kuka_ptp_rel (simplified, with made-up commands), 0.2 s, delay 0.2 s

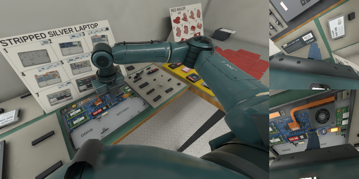R joints 87 23 -88 103 88 -92 62, 413 -38 34, -1 0 -100, 30 -95 0, 0. L joints 112 80 -100 116 -81 99 -76, 368 369 110, -1 0 -100, 92 -38 -1, 0. Torso joints 254. Base. Head -20 46. Camera 105 -27 401, 66 -24 -72, -34 -94 0

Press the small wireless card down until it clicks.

R: PTP_REL {A1 -0.27, A2 -0.04, A3 -0.18, A4 -0.09, A5 -0.29, A6 0.22, A7 -0.04}
L: PTP_REL {A1 -0.01, A2 -0.03, A3 0.00, A4 -0.05, A5 0.01, A6 0.00, A7 -0.01}
L: GRIP(0.4)
